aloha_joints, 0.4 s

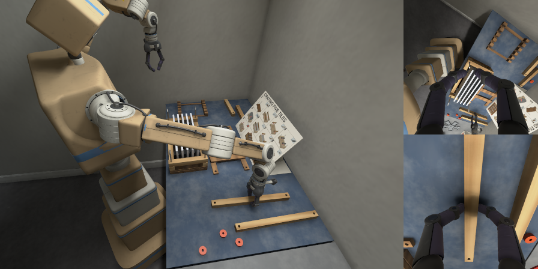R joints 77 42 -126 38 -51 26 -140, 415 -548 27, 0 0 -100, -52 -85 0, 19, tips 0 -17 145, 0 18 145. L joints 141 19 -123 98 -70 45 -15, 385 205 392, 0 0 -100, 100 3 0, 14, tips 0 16 146, 0 -15 146. Torso joints 582. Base. Camera -43 -737 821, 47 57 -68, 79 -62 2
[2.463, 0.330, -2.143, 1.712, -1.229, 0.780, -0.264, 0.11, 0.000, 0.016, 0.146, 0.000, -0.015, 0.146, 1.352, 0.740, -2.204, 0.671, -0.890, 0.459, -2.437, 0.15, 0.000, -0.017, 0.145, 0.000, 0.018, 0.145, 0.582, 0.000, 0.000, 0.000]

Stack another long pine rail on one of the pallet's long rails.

[2.463, 0.331, -2.142, 1.713, -1.229, 0.780, -0.264, 0.11, 0.000, 0.015, 0.145, 0.000, -0.015, 0.146, 1.480, 0.824, -2.183, 0.832, -0.986, 0.384, -2.443, 0.03, 0.000, 0.007, 0.133, 0.000, -0.019, 0.124, 0.582, 0.000, 0.000, 0.000]
